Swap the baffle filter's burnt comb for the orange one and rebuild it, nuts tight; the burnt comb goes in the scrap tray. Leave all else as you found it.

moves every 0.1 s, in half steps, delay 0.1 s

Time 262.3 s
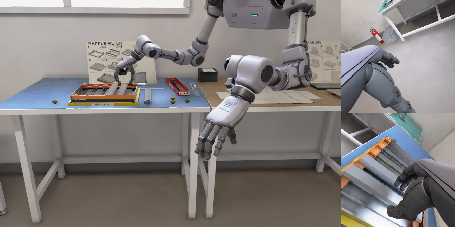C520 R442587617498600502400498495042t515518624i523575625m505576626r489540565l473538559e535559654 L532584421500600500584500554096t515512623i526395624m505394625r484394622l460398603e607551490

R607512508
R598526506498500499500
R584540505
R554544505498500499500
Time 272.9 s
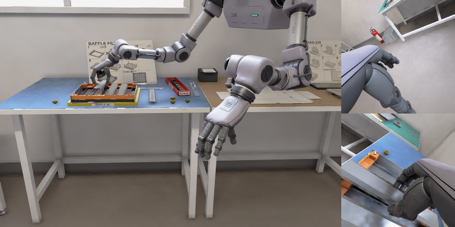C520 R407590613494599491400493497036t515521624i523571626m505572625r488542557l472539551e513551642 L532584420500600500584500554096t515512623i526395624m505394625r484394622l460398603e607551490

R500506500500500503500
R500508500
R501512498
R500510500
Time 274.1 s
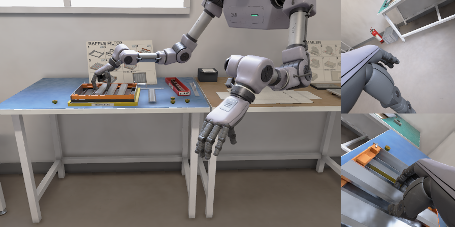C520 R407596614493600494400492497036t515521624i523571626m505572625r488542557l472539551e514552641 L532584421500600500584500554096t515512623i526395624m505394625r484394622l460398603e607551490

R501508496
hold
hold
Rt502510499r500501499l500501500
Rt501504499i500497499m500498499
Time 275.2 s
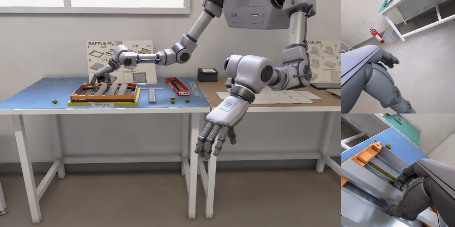C520 R407598614493600498400493496039t515521624i523574626m505574625r488542557l473539551e514553638 L531584420500600500584500554096t515512623i526395624m505394625r484394622l460398603e607551490

R499488502t500496500
R499480502
R500472500
R513466500t500501500i500501500r500499504l500499503
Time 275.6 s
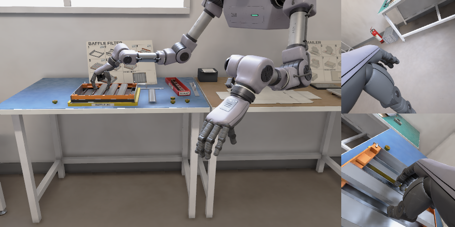C520 R407594614493600498400493496042t515517624i523575626m505575625r488542557l473539551e514552639 L532584421500600500584500554096t515512623i526395624m505394625r484394622l460398603e607551490

R534462501r500499505l500499505
R564472505501500498500r500498506l500499506
R587486508502500497500r500499505l500499505
R603496510501498496500t500500501r500499504
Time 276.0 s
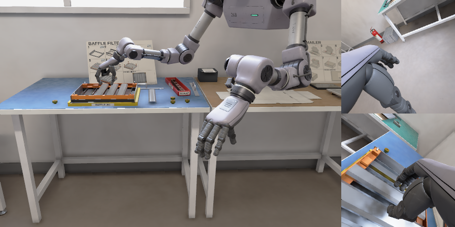C520 R416588615493600498400493497042t515518624i523575626m505575625r489540562l473538557e518554644 L531584420500600500584500554096t515512623i526395624m505394625r484394622l460398603e607551490

R607500508501498496500l500500502
R606500509501498496500
R607502508499498494500
R605504506499498494500
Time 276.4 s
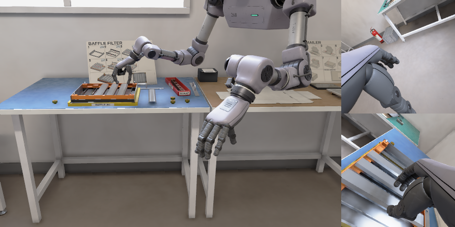C520 R439587616495600499400495495042t515518625i523576626m505575625r489540565l473538559e534559655 L532584420500600500584500554096t515512623i526395624m505394625r484394622l460398603e607551490

R602504507502498494500
R605510506
R602520507501498496500
R590534507499498494500
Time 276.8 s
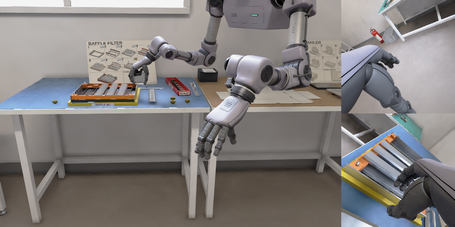C520 R461589618497600500400497494042t515518625i523575626m505575625r489540566l473538559e552561661 L531584420500600500584500554096t515512623i526395624m505394625r484394622l460398603e607551490

R571546506
R542546501
R520542500501500498500
R506526499
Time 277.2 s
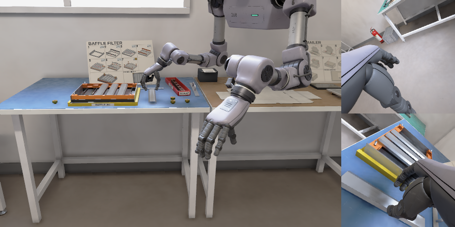C520 R474598618499600499400499494042t515518625i523575626m505575625r489540566l473538559e568561661 L532584420500600500584500554096t515512623i526395624m505394625r484394622l460398603e607551490

R502510501
hold
hold
R502510501500498500500
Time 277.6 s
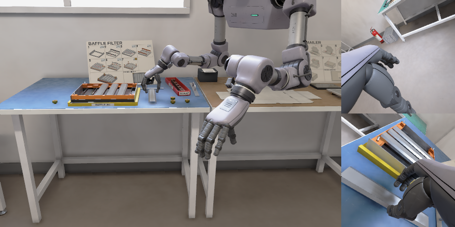C520 R474600619500600500400500494042t515518625i523576626m505575625r489540566l473538559e570561660 L532584421500600500584500554096t515512623i526395624m505394625r484394622l460398603e607551490

R500518503t500498500i500502500m500502500
R502526504
R500524500m500502500
R501522498
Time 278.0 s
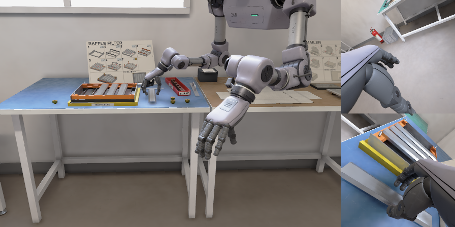C520 R475604619500600500400500493045t515517625i523577626m505577625r489540566l473538559e571561660 L532584421500600500584500554096t515512623i526395624m505394625r484394622l460398603e607551490

R498516499
R499510502
hold
hold
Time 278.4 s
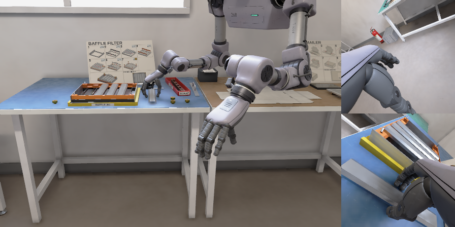C520 R474606619500600500400500493047t515516625i523577626m505577625r489540566l473538559e571561659 L532584421500600500584500554096t515512623i526395624m505394625r484394622l460398603e607551490

hold
Rt500505500i500496500m500496500
Rt500506500i499494500m500495500
Rm500495500
Rt500506500i499494500m500495500
R500504500500498500500t500507500i499493500m500495500
